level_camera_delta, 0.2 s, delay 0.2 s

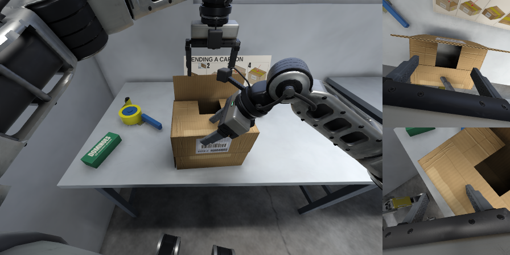R 54 282 267, -54 81 22, 35 -2 94, 79. L 56 177 411, 0 100 5, 100 0 -1, 110. Base. Head 10 46. Camera 490, 0 72 70, 100 0 0

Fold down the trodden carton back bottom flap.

R502506501498501499501 L495533545517500500500 B500500500
